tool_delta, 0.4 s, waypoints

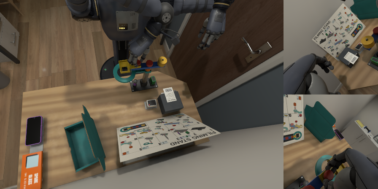R 47 517 368, 0 100 -1, -80 0 -61, 19, tips 15 28 124, 24 62 125, 6 63 125, -10 43 56, -22 42 51. L 339 450 467, 0 100 0, 10 0 99, 56, tips 15 -11 124, 24 -82 126, 6 -82 125, -10 -40 66, -21 -39 60. Base. Camera 784, 11 92 36, 99 -12 0

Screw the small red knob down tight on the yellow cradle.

R500502500500500578485t502513496i499494498m500494498r500500500l501499501 L501498501500500501501t500501500i500500500m500500500r500500498l500500500 B500500500
